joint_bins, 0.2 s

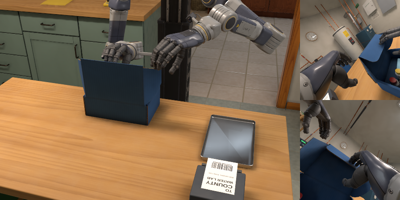R joints 40 7 -77 105 -84 -38 81, 546 -50 169, 92 0 -39, 39 0 92, 61, tips 15 10 124, 21 85 125, 5 86 125, -13 84 122, -28 86 109. L joints 50 69 -65 91 82 -48 -13, 607 132 226, 35 -35 -87, -65 57 -50, 58, tips 15 -10 124, 21 -83 125, 4 -83 125, -13 -84 122, -27 -86 109. Torso joints 597. Base. Camera 1502 367 644, -83 -26 -50, -29 96 -1

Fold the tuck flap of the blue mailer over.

144 102 132 161 192 141 44 148 128 128 128 128 127 129 127 126 128 128 129 128 128 128 128 128 128 128 128 128 128 128 155 128 128 128 128 128 128 128 128 128 128 128 128 128 128 128 128 128 128 128
